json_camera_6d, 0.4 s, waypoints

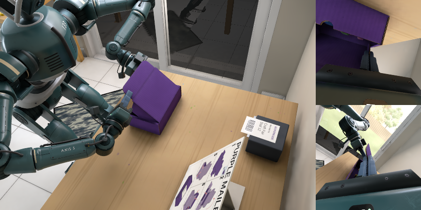R -106 -36 970, 31 -78 55, 52 -35 -78, 3. L -6 -115 1116, 85 52 4, 37 -67 64, 2. Base. Camera 852, -9 -66 -74
{"right": {"position": [-0.106, -0.036, 0.970], "rotation": [-0.799, -0.526, -0.292, 0.516, -0.350, -0.782], "gripper": 0.003}, "left": {"position": [-0.006, -0.115, 1.116], "rotation": [-0.360, 0.534, 0.766, 0.375, -0.669, 0.642], "gripper": 0.002}, "base": [0.000, 0.000, 0.000]}

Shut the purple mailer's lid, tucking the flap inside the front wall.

{"right": {"position": [-0.107, -0.037, 0.972], "rotation": [-0.797, -0.528, -0.294, 0.520, -0.352, -0.778], "gripper": 0.000}, "left": {"position": [-0.008, -0.117, 1.116], "rotation": [-0.350, 0.533, 0.770, 0.374, -0.674, 0.637], "gripper": 0.014}, "base": [0.000, 0.000, 0.000]}
